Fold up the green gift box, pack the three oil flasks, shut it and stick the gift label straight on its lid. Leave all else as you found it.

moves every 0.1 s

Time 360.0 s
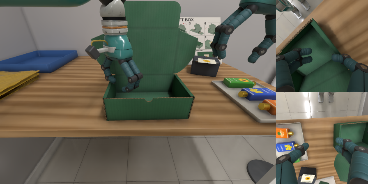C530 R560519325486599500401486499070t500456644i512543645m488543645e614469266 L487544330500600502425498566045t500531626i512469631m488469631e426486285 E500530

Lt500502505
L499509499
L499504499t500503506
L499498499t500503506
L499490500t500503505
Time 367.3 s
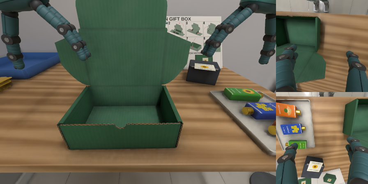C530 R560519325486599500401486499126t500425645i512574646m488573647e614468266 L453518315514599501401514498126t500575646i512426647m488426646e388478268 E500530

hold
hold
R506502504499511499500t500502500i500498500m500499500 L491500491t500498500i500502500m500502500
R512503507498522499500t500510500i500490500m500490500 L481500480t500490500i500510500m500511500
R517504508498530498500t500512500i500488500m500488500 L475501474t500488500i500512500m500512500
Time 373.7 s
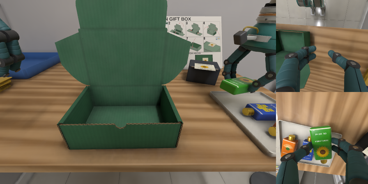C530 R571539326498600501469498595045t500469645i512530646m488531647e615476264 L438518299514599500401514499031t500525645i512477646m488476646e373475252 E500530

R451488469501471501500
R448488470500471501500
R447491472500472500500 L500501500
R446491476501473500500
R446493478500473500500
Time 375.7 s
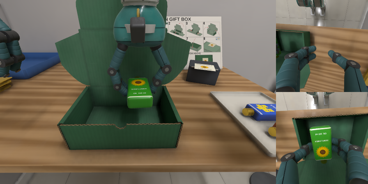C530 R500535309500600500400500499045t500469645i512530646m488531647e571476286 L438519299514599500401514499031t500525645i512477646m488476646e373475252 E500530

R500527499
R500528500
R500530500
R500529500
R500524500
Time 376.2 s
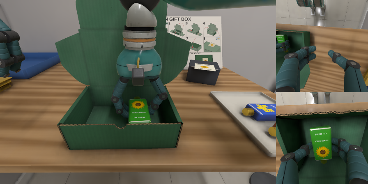C530 R500550309500600499400500498045t500469645i512530646m488531647e571484285 L438519299514599500401514499031t500525645i512477646m488476646e373475252 E500530

R500517500
R500511500
R500507500
hold
hold
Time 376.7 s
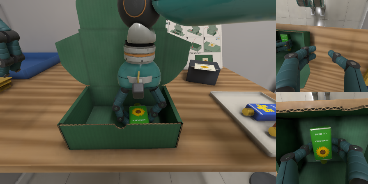C530 R500555309500600500400500498045t500469645i512530646m488531647e570488284 L438519299514599500401514499031t500525645i512477646m488476646e373475252 E500530

hold
R500500500t500508499i500493499m500494499
Rt500499500i500499500m500499500
Rt500499500i500501500m500502500
Rt500498500i500503500m500503500
Rt500497500i500504500m500504500
Rt500496500i500505500m500504500
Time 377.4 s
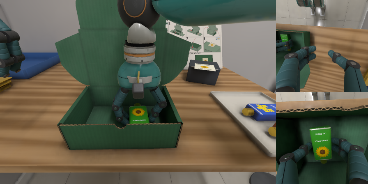C530 R500555309500600500400500498051t500466645i512533647m488534647e570488284 L438519299514599500401514499031t500525645i512477646m488476646e373475252 E500530

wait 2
Rt500499500
hold
R500497500
R500491500
R500481500e503487503
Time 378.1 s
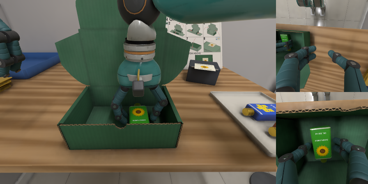C530 R500553309500600500400500498057t500463645i512537647m488537647e570487285 L438519299514599500401514499031t500525645i512477646m488476646e373475252 E500530

R500471500e503481504
R500462500
R500457500
R514466498500494500500
R538484495500485500500
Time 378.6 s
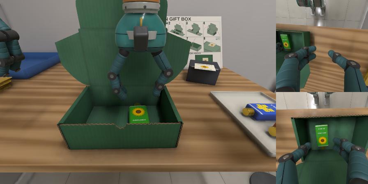C530 R502534309500600500400500494057t500462645i512537647m488537647e574476286 L438518299514599500401514499031t500525645i512477646m488476646e373475252 E500530

R556496493500478500500
R562500491500475500500
R563500491500473500500e556492474
R564501491500473499500e554489470
R564501492500473499500
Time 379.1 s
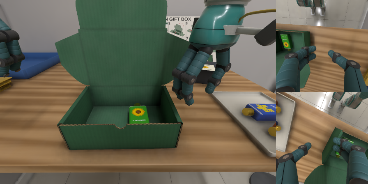C530 R535533304500600501413500450057t500462645i512537647m488537647e604472274 L438518299514599501401514499031t500525645i512477646m488476646e373475252 E500530

R564501491499473500500
R563499492500474500500
R561500492500475499500
R558500492500475499500
R556500493500476500500
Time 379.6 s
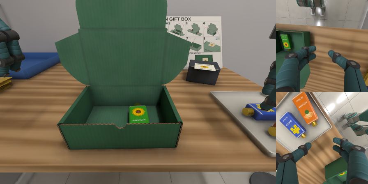C530 R569533300500600500447500415057t500462645i512537647m488537647e626466251 L438518299514599500401514499031t500525645i512477646m488476646e373475252 E500530

R552500493500478500500
R548500494500479500500
R542500495500482499500
R535500496500485499500
R524500497500489500500
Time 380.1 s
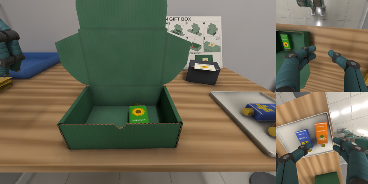C530 R594533296500600500480500402057t500462645i512537647m488537647e634460235 L438518299514599500401514499031t500525645i512477646m488476646e373475252 E500530

R514500498500494500500
R506500499
hold
hold
R496512501e498502506
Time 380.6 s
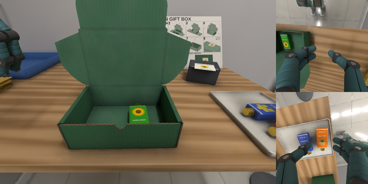C530 R598533295500600500485500401057t500462645i512537647m488537647e635459232 L438518299514599500401514499031t500525645i512477646m488476646e373475252 E500530

R492524502500501500500
R493531502500502500500
R497533501
R499527500
R500519500
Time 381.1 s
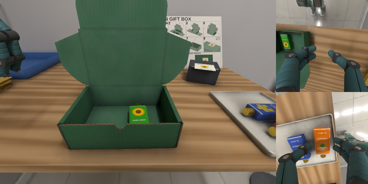C530 R595548296500600500484500401057t500462645i512537647m488537647e634465237 L438518299514599500401514499031t500525645i512477646m488476646e373475252 E500530

R500512500
R500509500
R500508500
R500507500
R500505500
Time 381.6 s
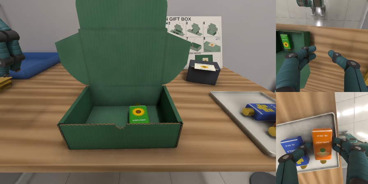C530 R595554296500600500484500401057t500462645i512537647m488537647e633468238 L438518299514599500401514499031t500525645i512477646m488476646e373475252 E500530

hold
R500501500
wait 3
Rt500505500i500495500m500495500
hold
Rt500505500i500495500m500495500
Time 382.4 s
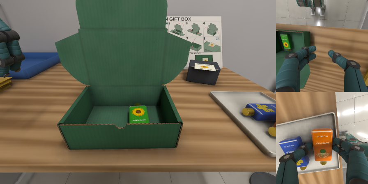C530 R595554296500600500484500401053t500465645i512535647m488535647e633468238 L438518299514599500401514499031t500525645i512477646m488476646e373475252 E500530

Rt500505500i500495500m500495500
Rt500501500i500499500m500499500
Rt500506499i500495499m500495499
Rt500513497i500490498m500490498
Rt500517495i500487497m500487497
R500498500
R500494500t500517496i500486497m500486497
R500484500
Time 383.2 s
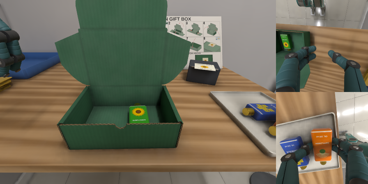C530 R595553296500600500484500401045t500469645i512531647m488531646e633468238 L438518299514599500401514499031t500525645i512477646m488476646e373475252 E500530

R500473500
R486469501500505500500
R462474504501513501500
R445480506501519501500
R439483506501521501500e481508536
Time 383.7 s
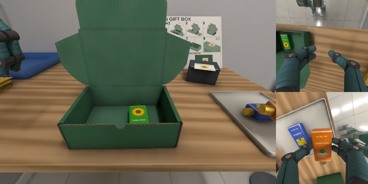C530 R581540298499600501467501406045t500469645i512531647m488531646e631466243 L438518299514599500401514499031t500525645i512477646m488476646e373475252 E500530

R436485505500522501500e476508540
R434486504500523501500
R433488503500524501500
R433489503500524502500
R434491504499523502500
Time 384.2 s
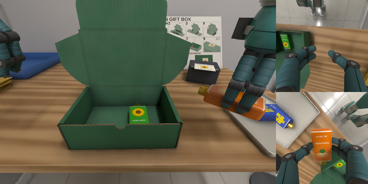C530 R545533300498600503431501428045t500469645i512531647m488531646e613471266 L438519299514599500401514499031t500525645i512477646m488476646e373475252 E500530

R434493505499523501500
R436494505499523501500
R437495506499522501500
R440497506499521500500e444500523
R444499507499521500500e445499518
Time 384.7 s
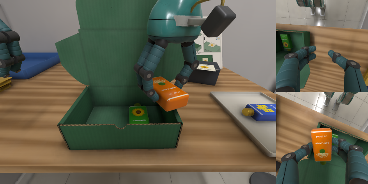C530 R510530303499600501407499462045t500469645i512531647m488531646e583474283 L438519299514599500401514499031t500525645i512477646m488476646e373475252 E500530

R448500508499519500500
R452500508499517500500
R458500508500515500500
R465501507500513500500
R475501506500509500500
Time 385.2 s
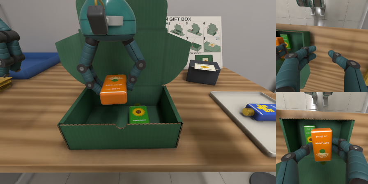C530 R486531308500600500400500493045t500469645i512531647m488531646e558474287 L438519299514599500401514499031t500525645i512477646m488476646e373475252 E500530

R487501503500505501500
R495500501
hold
hold
R500500500
hold
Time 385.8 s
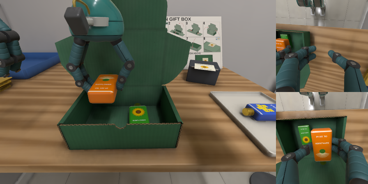C530 R482531309499600500400499497045t500469645i512531647m488531646e554475287 L438519299514599500401514499031t500525645i512477646m488476646e373475252 E500530

R501505501
R501514501
R501524501
R500528501
R500530501
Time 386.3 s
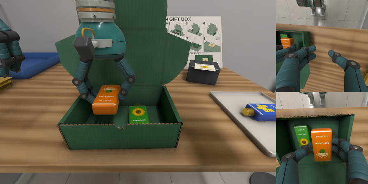C530 R482540309499600500400499497045t500469645i512531647m488531646e554480287 L438519299514599500401514499031t500525645i512477646m488476646e373475252 E500530

R500531501
R500527500
R500520500e498507498
R500514500e498503499
R500508500e499503500
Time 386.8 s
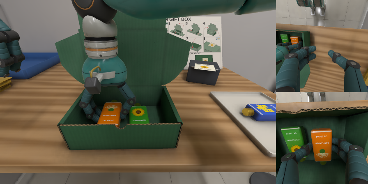C530 R482553309500600500400500497045t500469645i512531647m488531646e553486285 L438519299514599501401514499031t500525645i512477646m488476646e373475252 E500530

R500505500500501500500
hold
R500499500
hold
hold
R500500500t500508498i500493499m500493499
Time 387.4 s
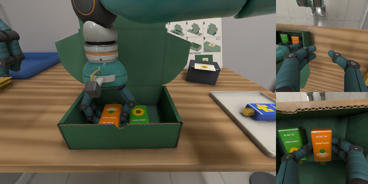C530 R482554309500600500400500498045t500469645i512531647m488531646e553487285 L438518299514599500401514499031t500525645i512477646m488476646e373475252 E500530

Rt500501500i500499500m500499500
R500500500t500499500i500501500m500501500
Rt500498500i500503500m500503500
Rt500497500i500504500m500504500
Rt500495500i500505500m500505500
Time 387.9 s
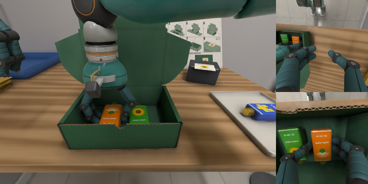C530 R482554309500600500400500498051t500466646i512534647m488534647e553487285 L438518299514599500401514499031t500525645i512477646m488476646e373475252 E500530

Ri500503500m500503500
hold
Rt500498500
Rt500498500
R501497500
R501491500
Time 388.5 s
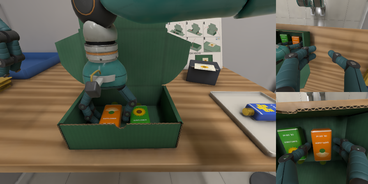C530 R482554309500600500400500498058t500462646i512537647m488537647e553486285 L438519299514599500401514499031t500525645i512477646m488476646e373475252 E500530

R500481500
R500471500
R500463500
R500457500t500501500
R512465500500495499500
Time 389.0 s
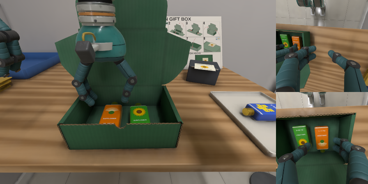C530 R482537309499600500400499498058t500461646i512537647m488537647e554478287 L438518299514599500401514499031t500525645i512477646m488476646e373475252 E500530

R534483502500486499500
R550497504500480500500e548495498
R556501505500478500500
R557500504500477500500
R558500504500477500500
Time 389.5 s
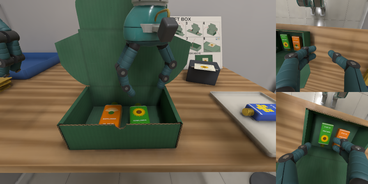C530 R507533311500600500407500464058t500462646i512537647m488537647e578475285 L438519299514599500401514499031t500525645i512477646m488476646e373475252 E500530

R559500504500476500500
R559501504500476499500
R559500505500476499500
R558500505500476499500e541491477
R557500504500477500500e538490475
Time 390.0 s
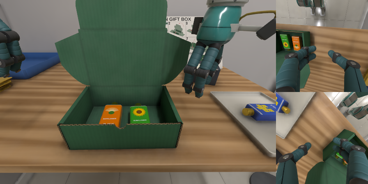C530 R540533313500600501432500427058t500462646i512537647m488537647e604472274 L438519299514599500401514499031t500525645i512477646m488476646e373475252 E500530

R556500504499477500500
R555500504500478499500
R553501504500479499500
R550500504500479500500
R548499504500480500500
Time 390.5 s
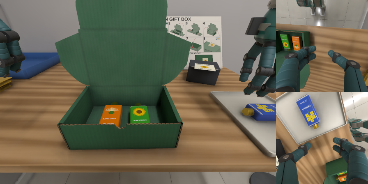C530 R569533315500600500467500406058t500462646i512537647m488537647e620469260 L438519299514599500401514499031t500525645i512477646m488476646e373475252 E500530

R545500504501482500500
R541500503501483500500
R536500503500485499500
R530500503500488499500e507493490
R522500502500491500500
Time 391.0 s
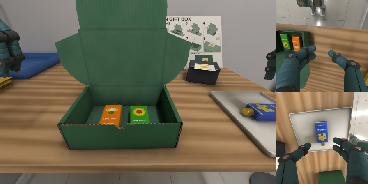C530 R591533317500600500496500400058t500462646i512537647m488537647e626466251 L438518299514599500401514499031t500525645i512477646m488476646e373475252 E500530

R512500501500495500500
R505500500
R501500500
hold
hold
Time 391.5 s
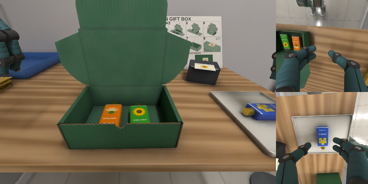C530 R594533317500600500500500400058t500462646i512537647m488537647e627465250 L438518299514599500401514499031t500525645i512477646m488476646e373475252 E500530

R496512500500501500500
R493524499500502500500
R494532499
R497532500
R499527500
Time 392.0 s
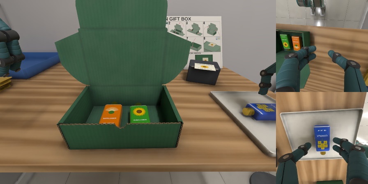C530 R592545317500600500499500400058t500462646i512537647m488537647e626471252 L438518299514599500401514499031t500525645i512477646m488476646e373475252 E500530

R500519500
R499512500
R500509500
R501508500
R500508500
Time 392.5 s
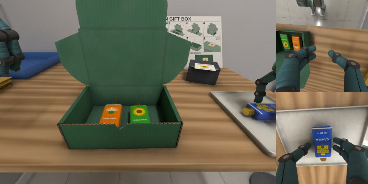C530 R592552317500600500499500400058t500462646i512537647m488537647e625475252 L438518299514599500401514499031t500525645i512477646m488476646e373475252 E500530

R500505500
R500502500
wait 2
Rt500505500i500495500m500495500
hold
Rt500505500i500495500m500495500
